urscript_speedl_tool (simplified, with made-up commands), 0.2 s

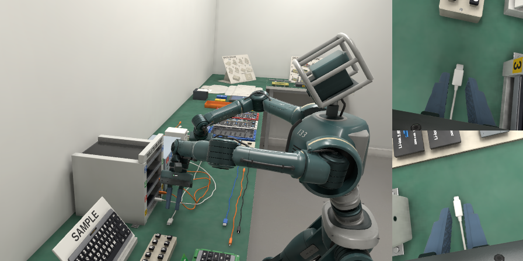R 56 667 1690, 10 86 50, 98 -1 -18, 18. L -59 665 1148, -11 87 -48, -97 1 24, 23. Base. Camera 1544, 1 31 95, 100 -4 0

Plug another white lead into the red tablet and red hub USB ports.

right: speedl(in_tool([-0.001, -0.003, 0.014, -0.05, 0.00, 0.06]), a=5)
right: rq_move(214)
left: speedl(in_tool([-0.003, 0.007, 0.004, 0.05, 0.02, -0.06]), a=5)
left: rq_move(201)
set_base([0.000, 0.000, 0.00])
